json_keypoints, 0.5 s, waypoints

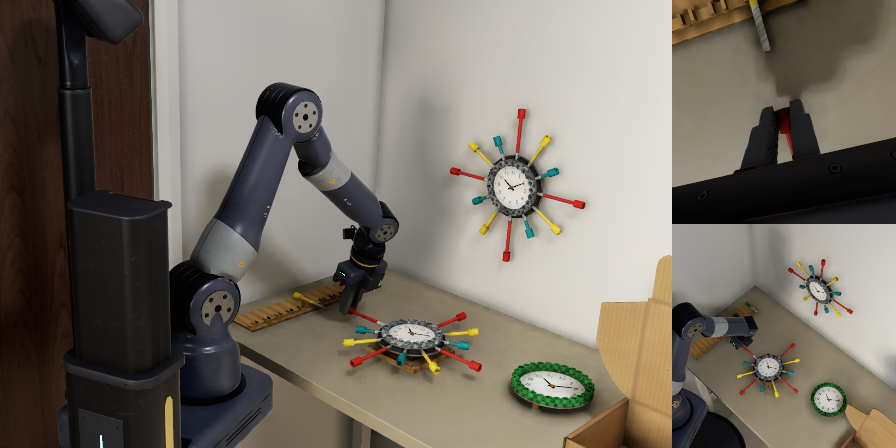R 455 -127 842, 12 30 -95, 93 -38 0, 14. Camera -1164 -767 1607, 88 37 -31, 40 -92 4
{"arm": {"points": [440.6, -162.3, 955.9, 438.9, -120.4, 842.2, 470.4, -133.3, 842.1]}}

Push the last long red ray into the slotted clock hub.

{"arm": {"points": [434.8, -176.7, 956.9, 435.4, -136.1, 843.1, 462.5, -147.2, 843.0]}}
